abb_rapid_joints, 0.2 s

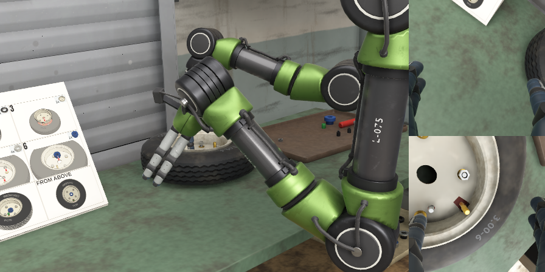R joints -25 48 63 8 -95 155, 650 32 98, -24 -29 -93, -58 -72 38, 126, tips 0 -75 146, 12 74 147, -12 74 146. L joints 24 -2 140 48 -93 106, 500 298 152, 58 10 -81, 43 -88 20, 126, tips 0 75 146, 12 -74 146, -12 -74 146. Torso joints 587. Base. Camera -339 933 505, 72 -63 -29, -66 -75 -4
T_ROB_R: MoveAbsJ [-24.7,47.9,63.1,7.9,-94.7,155.2], vmax, fine, tool0;
T_ROB_R: g_MoveTo 126.1;
T_ROB_R: Set_thumb [0.0,-74.8,145.9];
T_ROB_R: Set_index [11.5,74.5,146.7];
T_ROB_R: Set_middle [-11.5,74.1,146.4];
T_ROB_L: MoveAbsJ [24.3,-2.3,139.7,48.1,-93.0,105.5], vmax, fine, tool0;
T_ROB_L: g_MoveTo 126.1;
T_ROB_L: Set_thumb [0.0,74.8,145.6];
T_ROB_L: Set_index [11.5,-74.1,146.4];
T_ROB_L: Set_middle [-11.5,-73.9,146.5];
Set_torso [587.3];
Set_base [0.0,0.0,0.0];

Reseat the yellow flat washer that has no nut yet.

T_ROB_R: MoveAbsJ [-24.8,47.2,61.9,7.9,-92.7,155.0], vmax, fine, tool0;
T_ROB_R: Set_thumb [0.0,-74.2,145.6];
T_ROB_R: Set_index [11.5,74.4,146.8];
T_ROB_R: Set_middle [-11.5,74.5,146.8];
T_ROB_L: MoveAbsJ [24.3,-2.3,139.8,48.1,-93.1,105.5], vmax, fine, tool0;
T_ROB_L: Set_thumb [0.0,74.1,145.9];
T_ROB_L: Set_index [11.5,-73.7,146.3];
T_ROB_L: Set_middle [-11.5,-73.4,146.8];
